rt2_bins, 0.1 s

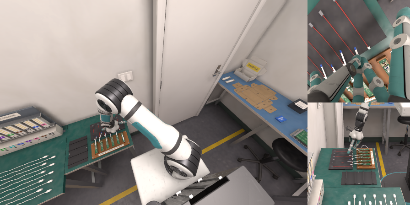R 525 298 856, 24 -1 -97, -97 3 -24, 0, tips 0 -5 150, 102 -33 139, 6 5 151, -5 5 151, -99 -32 140. Base. Camera 12 159 1731, 58 -26 -77, -40 -92 0

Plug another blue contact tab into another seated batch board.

0 128 128 128 128 128 128 255 128 128 128 128 128 128 128 128 128 128 128 128 128 128 128 128 128 128
